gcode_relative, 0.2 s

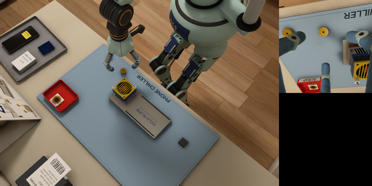R 388 96 92, 0 0 -100, 38 92 0, 76, tips 0 -46 146, 40 23 146, -40 23 147. Base. Camera 602 598 888, -23 -40 -89, -86 51 -1

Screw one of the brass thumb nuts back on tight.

G91 G1 X-1.6 Y-4.4 Z-20.0 A0.3 B0.0 C8.1 S75.6
